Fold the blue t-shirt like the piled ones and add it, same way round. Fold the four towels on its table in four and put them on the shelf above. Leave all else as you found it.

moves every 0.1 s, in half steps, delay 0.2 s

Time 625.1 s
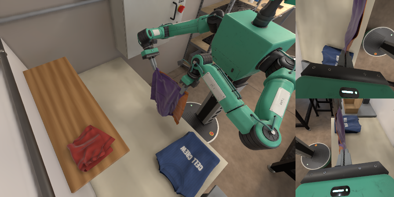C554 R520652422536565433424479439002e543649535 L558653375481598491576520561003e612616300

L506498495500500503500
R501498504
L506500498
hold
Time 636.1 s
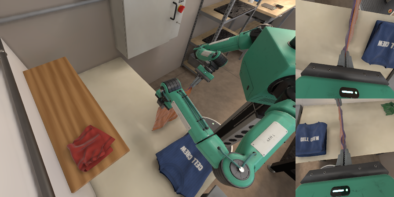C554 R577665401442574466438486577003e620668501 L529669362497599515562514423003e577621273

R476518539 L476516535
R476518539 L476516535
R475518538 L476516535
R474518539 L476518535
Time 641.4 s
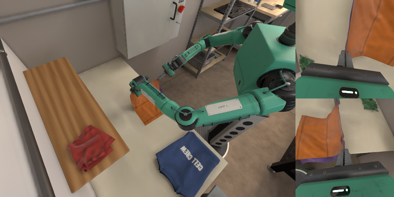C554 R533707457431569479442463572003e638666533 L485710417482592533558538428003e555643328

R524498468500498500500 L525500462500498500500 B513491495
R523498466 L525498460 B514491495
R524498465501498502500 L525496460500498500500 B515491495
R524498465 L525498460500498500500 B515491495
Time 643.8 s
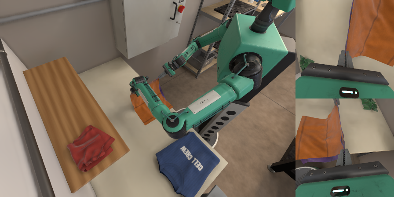C554 R533707458430569479442463573002e625680545 L486710417482593533558537427003e540641319

hold
R501498502
R503498500 L503498500
R501500502499500498500 L501500502
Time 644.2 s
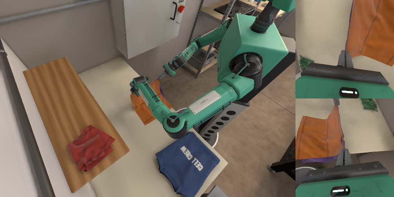C554 R533707458430569479442463573002e625679544 L486710417482593533558537427003e540641319

R496506508491500494500 L496508508495500496500
R491512514482500488500 L491516514493500493500
R487518519478500486500 L487518519490500493500
R487518519478498486500 L487518519491500494500
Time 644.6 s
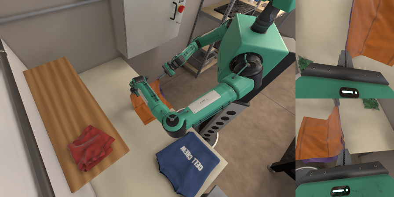C554 R533708458433570476441468574002e625679545 L485712418484594532558535427003e540641320

R488516518477498485500 L489516515491500494500
R489514515477500485500 L489516513490500493500
R488516514478500486500 L489516513490498493500
R487518517478500486500 L491518514490498493500
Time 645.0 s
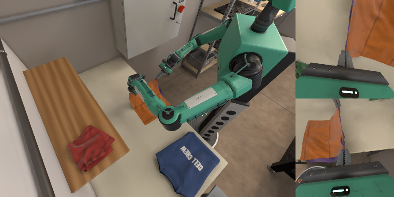C554 R529712462441572464438488577002e625676549 L482716421489596525560526424003e536643329

R487518517478500486500 L491518514491500494500
R491518514478500486500 L491516514491500494500
R492518513478498486500 L491514511490500493500
R492518513478498486500 L493514510490500493500
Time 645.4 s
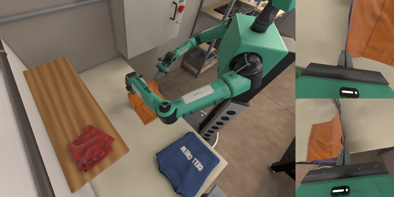C554 R526716465448571452438507578002e625673552 L479720424495598518562518423003e533644338

R491518514477500485500 L494514509491500494500
R492520513477502485500 L496514508492500496500
R492520513478502486500 L496514508495500496500
R494520512478502486500 L496514508495500496500
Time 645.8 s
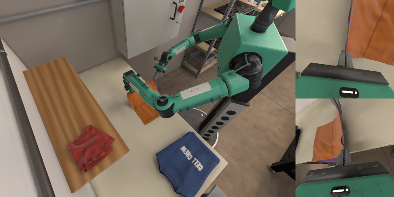C554 R524721468457567439440529575002e623670554 L477724427500599511562508422003e531645349

R493520510478502486500 L496514508495500496500
R493520510478502486500 L496512508496500498500
R493520510478502486500 L495512506496500498500
R493522510478502486500 L495512506495500496500
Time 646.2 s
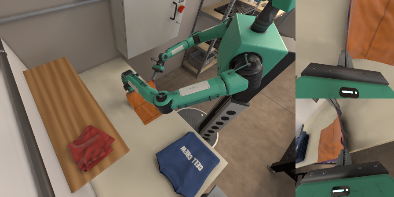C554 R522726471462560429445547569002e623672552 L476728429503600508563504422003e531646355

R493522510479502485500 L497512507495500496500
R494524509479504485500 L497512507496500498500
R495522511478504486500 L496512505496500498500
R496524508478502486500 L498510504495500496500
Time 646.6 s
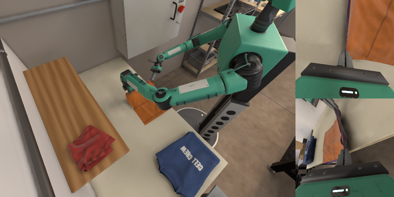C554 R520731473467551421452563561002e623677546 L474731430506600504563500422003e531647361

R494524509479502485500 L498510504495500496500
R494524509479502485500 L498510504496500498500
R494524509478502486500 L498510504496500498500
R494526509479502485500 L500510503495500496500
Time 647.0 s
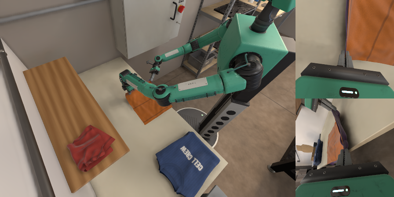C554 R518737475471541414461577550002e620681539 L474734432508600501563496422003e531648368

R496526508479502485500 L500508503495500496500
R497522507482502488500 L501508502496500498500
R499512506490502493500
R501502502
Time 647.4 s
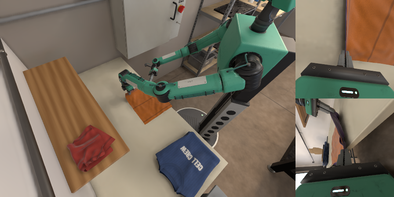C554 R517742476473531409468587539002e617683533 L473736433511599498562492422003e531648373

L500496497
L500496497
hold
R503498500500500500510
